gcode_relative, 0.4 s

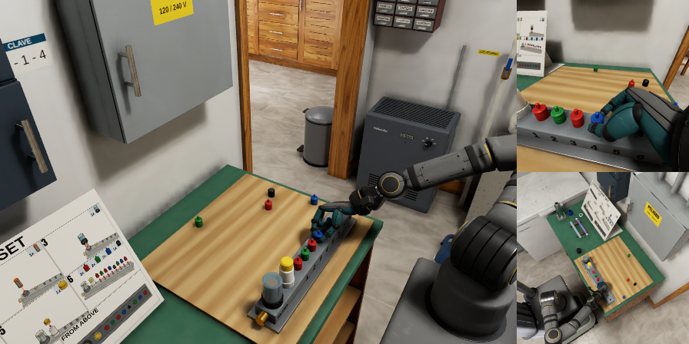R 401 -40 887, 10 68 -73, 98 -18 -3, 6, tips 16 26 104, 14 51 105, 5 38 53. Base. Camera 113 639 1579, 47 -68 -57, -83 -55 -2

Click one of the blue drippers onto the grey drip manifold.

G91 G1 X0.5 Y-0.7 Z3.6 A0.0 B0.0 C0.0 S0.0
